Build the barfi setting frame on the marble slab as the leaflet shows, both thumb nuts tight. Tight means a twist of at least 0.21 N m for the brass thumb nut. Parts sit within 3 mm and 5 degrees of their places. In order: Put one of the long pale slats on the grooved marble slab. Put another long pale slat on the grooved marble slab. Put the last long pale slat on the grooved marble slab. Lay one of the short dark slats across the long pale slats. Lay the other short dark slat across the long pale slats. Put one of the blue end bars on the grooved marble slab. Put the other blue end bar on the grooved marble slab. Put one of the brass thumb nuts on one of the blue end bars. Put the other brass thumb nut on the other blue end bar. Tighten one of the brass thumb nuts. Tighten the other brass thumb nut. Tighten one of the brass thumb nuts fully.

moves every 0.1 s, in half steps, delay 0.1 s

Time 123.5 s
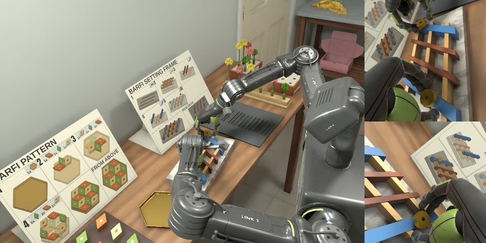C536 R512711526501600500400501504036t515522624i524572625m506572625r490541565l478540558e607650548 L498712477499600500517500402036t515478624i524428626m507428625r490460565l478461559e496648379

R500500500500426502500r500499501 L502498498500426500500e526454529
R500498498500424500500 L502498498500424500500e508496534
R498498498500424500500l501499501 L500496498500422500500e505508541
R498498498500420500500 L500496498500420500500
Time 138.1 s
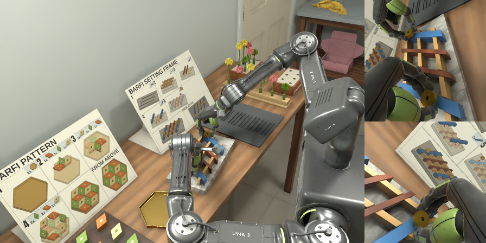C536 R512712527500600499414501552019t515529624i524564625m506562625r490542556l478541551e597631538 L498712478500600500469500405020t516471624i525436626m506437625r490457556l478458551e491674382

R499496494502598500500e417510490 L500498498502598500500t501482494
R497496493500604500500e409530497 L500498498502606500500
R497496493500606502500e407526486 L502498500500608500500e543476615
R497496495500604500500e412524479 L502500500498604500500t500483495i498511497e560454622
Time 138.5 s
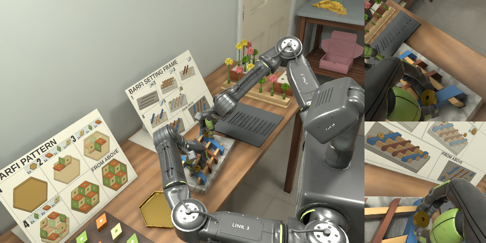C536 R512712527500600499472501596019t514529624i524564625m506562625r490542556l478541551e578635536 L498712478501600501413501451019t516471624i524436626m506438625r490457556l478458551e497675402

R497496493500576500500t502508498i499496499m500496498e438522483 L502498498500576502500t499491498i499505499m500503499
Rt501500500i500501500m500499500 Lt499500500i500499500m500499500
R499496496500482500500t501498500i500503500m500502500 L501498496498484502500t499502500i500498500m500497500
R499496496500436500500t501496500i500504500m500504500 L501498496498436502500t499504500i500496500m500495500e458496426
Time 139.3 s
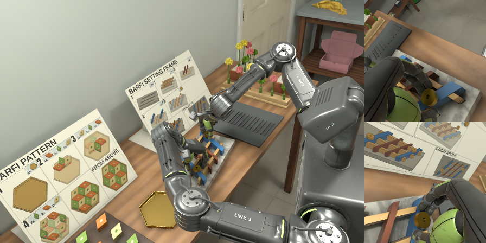C536 R511712526501600499447501585036t515521624i524571625m506572625r490540559l478540554e590643544 L498712478500600500429500430035t515478624i524428625m506429625r490459559l478459553e493668388

R504498501500402500500m500499501r500500503l501499504 L503498496500400500500i500501500r500500504l500500503e501424437
R502498500500412500500r500500502l501499504e570542520 L503498496502412500500t500499500r500499503l500500502
R502498500498422502500m500499500r500500502l500500502 L499498494502422502500r500500502
R500498500498426502500r500500502 L499500494500426500500r500500502
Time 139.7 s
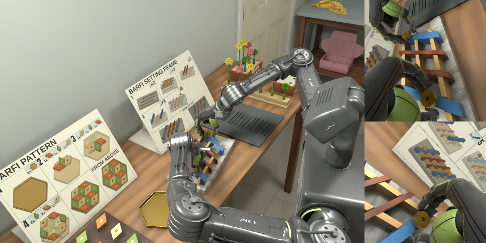C536 R512712527501600500405501531036t515522624i524572625m506572626r490540563l479539558e605652549 L498712478500600500490500400036t515478624i524428625m506428625r490459564l478460557e495651379

R500498500500428500500r500500502l500500501 L501498496500428500500l500500501
R500498500500428500500r500500502 L503498496500428500500r500500501
R500498498500428500500 L503498496500426500500e530458536
R500498498500424500500 L502498498500422502500l501501501e510496536
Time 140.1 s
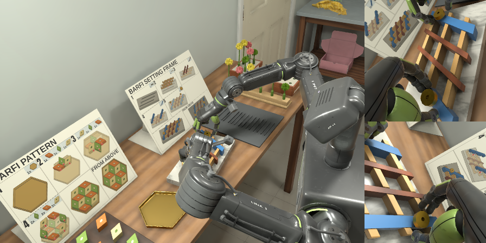C536 R512712527500600500402500479036t515522624i524572625m506572625r490540565l478539560e607656550 L498712477500600500542500409035t515478624i524428625m506428625r490459566l478460559e503636384

R500498498500420500500 L500498498500420502500
R500498498500412500500 L500498498500414500500
R500498498500404500500 L502496500500404500500e528504576
R501498496498398500500e415490487 L506498501500398502500e507546580
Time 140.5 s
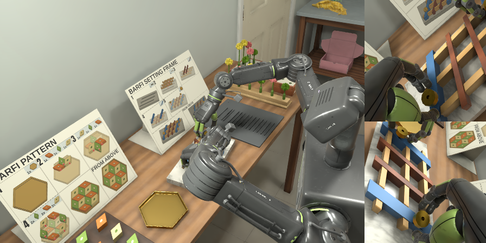C536 R511712527501600501433501426036t515522624i524572625m506572625r490540566l478539560e597657550 L498712477500600500587500450035t515478624i524428625m506428625r490460566l479461559e507635396

R499498496498394500500 L504498501500394502500e494582580
R499498496500392500500 L502498500500392500500e496600581
R501500496500394500500i499498500m500499500 L504500499498392498500m500501500e514588582
R500496498500416500500t500503501i499495500m500495500 L507502497498416500500t500496500i500504500m500505500
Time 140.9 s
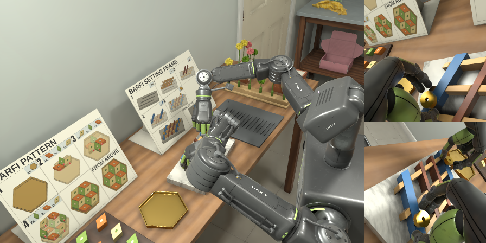C536 R511712527500600500505500400036t515522624i524572625m506572625r490540566l478539560e577656545 L498712478499600501596501527035t515478624i524428625m506428625r490460566l479461559e507653413

R502498498500454500500i500495500e457490478 L507500497498454500500
R505496497502482500500t500504500i500495500m500495500 L505498495498482500500i500504500m500505500
Rt500505500i500495500m500495500 Lt499497500i500504500m500505500
Rt500505500i500495500m500495500 Lt499497500i500504500m500505500
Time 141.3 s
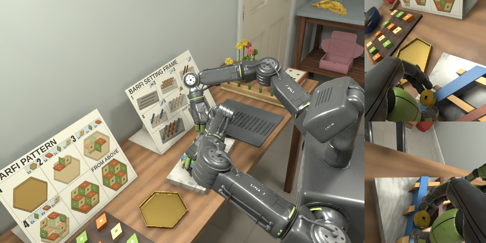C536 R511712527499600500535500406027t515525624i524566626m506567625r490540566l478539560e571654542 L499712478499600499584501555027t516474624i524432625m506433625r490460566l479461559e510655417

R500500500500500498500i500494500m500495500 Li500501500m500500499
Rt500501500i500498500m500499500 Lt500497500i500498500m500499499
Rt500507498i499496498m500496498r500500499l501500499 Lt500498500i500501500m500503499
Rt501513496i499493497m500493497r500500497l501500497 Lt501493498i499505499m500507499r500500498l500500498
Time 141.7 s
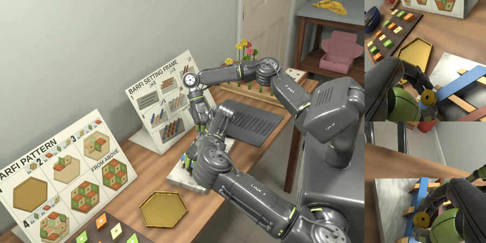C536 R511712527500600500535500406022t515528625i524564626m506565626r490540566l478539560e571654542 L499712478500600499584501555024t515472624i524433625m506433625r490460566l479461559e510655417

Rt501517495i498491497m500491496 Lt501493498i499506499r500500497
R500498498502510500500t501515495r500500497 L500498498502510500500t501490497i499506498m500508497l501500497
R500498498502550500500t501515495i498490497m500490496r500500497l501500497 L500498498502548500500t501490497r500500497
R502498500502590500500 L500498498500588498500r500500497l501499497e458498438
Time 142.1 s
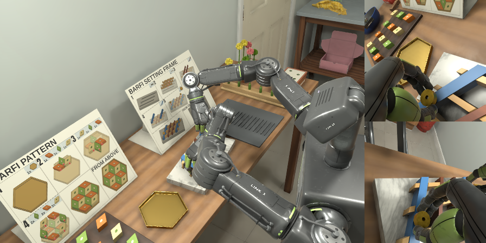C536 R511712527501600501528500404020t516530624i524564625m506564625r490540562l479539557e574654544 L499712478499600500588501548021t515471624i523435625m507436625r490460563l479461557e508654414

R502496500502606502500r500500497 L500496498500606498500i500504499m499506498
R502496500502610502500r500501497l500500498 L500496498502610498500t500489497i500505499m499507498r500500497l500500498
R502496500500610502500 L501496496502606500500t500487497l500500498
R502496500500606502500 L501496496500602500500r500499497l500500498
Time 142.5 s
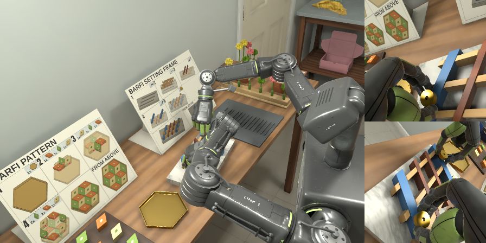C536 R511712527501600501453501412020t516530624i524564625m507565625r490540559l479539554e595654549 L498712478500600500596500473020t516471624i524436625m506436625r490460560l479460554e498656396

R502496500500596502500t501515496r499501498l500501498 L500498498500594500500t500486496i499505499m500507497l500499498
R502496498502586502500 L500498498502584498500t500485496i499506499m500508497
R502496500502578502500 L498496498502576498500i499507499m500509497r499499498l500499499e484524449
R502496500502572502500e516444478 L500496498500570498500t499485496i499507498l500499499
